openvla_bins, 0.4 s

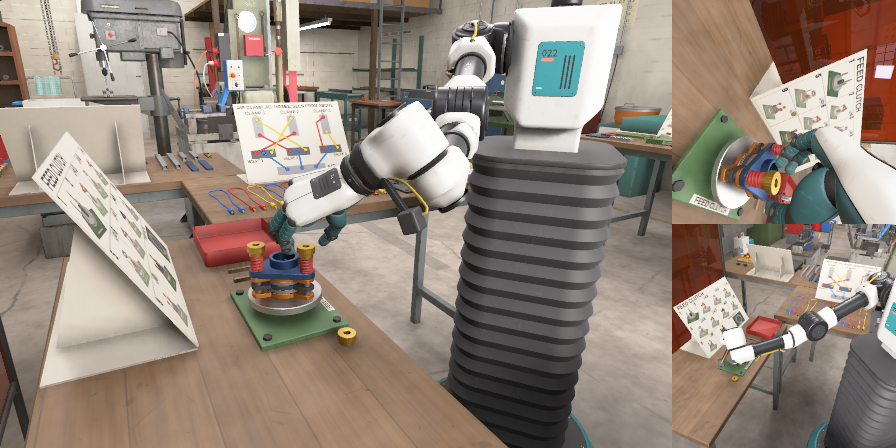R -44 26 655, -17 55 82, -96 9 -26, 37, tips 15 21 124, 23 73 125, 6 73 125, -10 41 66, -22 39 59. Base. Camera 373, 1 -95 -33

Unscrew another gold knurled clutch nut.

128 134 130 128 128 128 99 128 128 128 128 128 128 128 128 128 128 128 128 128 128 128 128 128 128
